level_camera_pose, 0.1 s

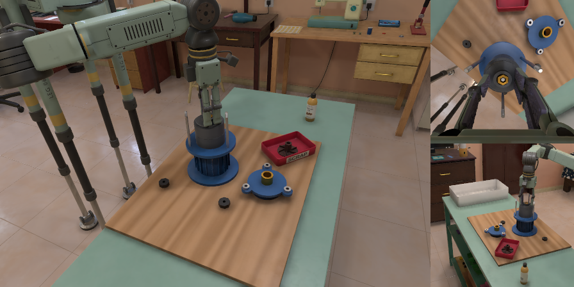R -41 372 656, 0 100 0, 36 0 -93, 48. Base. Camera 572, -4 58 81, 100 6 0
R490593414500600500536500407048 B500500500

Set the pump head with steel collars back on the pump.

R490592414
